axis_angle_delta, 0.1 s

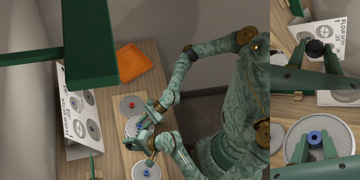R 554 36 116, 69 45 -57, 55 -84 1, 25. L 600 213 299, 77 -21 -60, 52 -33 79, 34. Base. Camera 550 762 1540, 2 -55 -84, -100 -1 -1

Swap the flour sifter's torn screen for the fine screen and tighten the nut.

right position: 0.4 -1.9 2.1; rotation: -0.03 -0.01 -1.00 2.3; gripper: 1.6
left position: 0.0 0.0 0.0; gripper: 2.6
base: 0.0 0.0 0.0
